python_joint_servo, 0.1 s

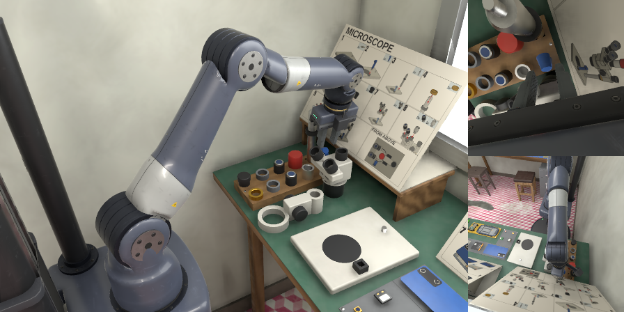R joints -10 50 57 13 70 -79, 629 150 129, 2 22 -98, 100 -9 0, 30. Torso joints 408. Base. Camera -2 -611 766, 34 75 -57, 89 -45 -6
arm.servo_j([-0.177, 0.865, 0.994, 0.225, 1.227, -1.374])
arm.gripper.move(0.030)
torso.move(0.408)
base.move(0.000, 0.000, 0.000)

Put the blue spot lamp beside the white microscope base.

arm.servo_j([-0.205, 0.883, 0.966, 0.166, 1.248, -1.378])
base.move(0.000, 0.000, -0.001)
